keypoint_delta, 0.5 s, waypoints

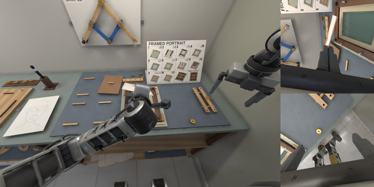R 342 297 251, 0 100 0, 85 0 -52, 110. L -10 324 297, -6 52 85, -23 82 -52, 1. Base. Head -3 48. Camera 525, 0 74 67, 100 0 0

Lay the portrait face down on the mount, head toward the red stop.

R500500500 L519525490507503498497510494
